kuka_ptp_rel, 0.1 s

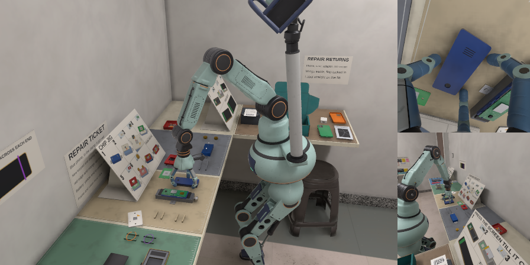R joints -22 34 112 -7 26 -47, 400 174 18, -1 0 -100, 27 96 0, 83, tips 0 -49 146, 43 25 146, -43 25 147. Torso joints 270. Base. Camera 349 1400 897, -1 -89 -45, -100 3 -3

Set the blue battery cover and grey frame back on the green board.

GRIP(70.9)
